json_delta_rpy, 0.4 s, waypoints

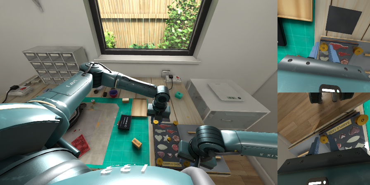R 313 -79 53, 0 -1 -100, -13 99 -1, 31. L 440 105 51, -1 2 -100, 32 -95 -2, 31. Base. Head 28 40. Camera 105 39 544, 68 36 -64, 46 -89 0

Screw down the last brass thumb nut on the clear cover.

{"right": {"position": {"x": 0.7, "y": -0.3, "z": 0.0}, "rotation": {"roll": 0.2, "pitch": 0.6, "yaw": 46.5}}, "left": {"position": {"x": -1.0, "y": -0.3, "z": -0.3}, "rotation": {"roll": 0.0, "pitch": -0.9, "yaw": 46.5}}, "head": {"pan": -0.2, "tilt": 0.0}}
